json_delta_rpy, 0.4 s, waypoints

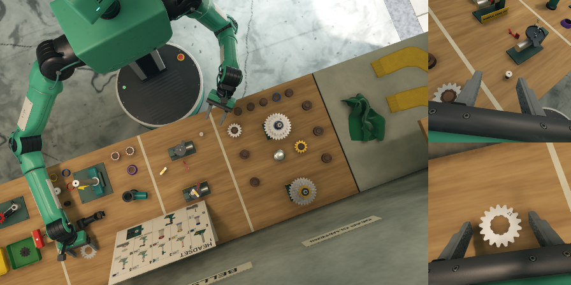R 704 -626 34, 63 -12 -77, -18 -98 0, 86. L 476 150 129, 47 -62 -63, -79 -61 0, 54. Base. Camera 665 48 1457, -8 4 -100, 48 88 0

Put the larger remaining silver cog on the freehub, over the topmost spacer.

{"right": {"position": {"x": 9.0, "y": 0.0, "z": -15.8}}, "left": {"position": {"x": 0.0, "y": -0.1, "z": 0.0}}, "base": {"forward": 0.0, "left": -0.1, "turn_left": 0.0}}
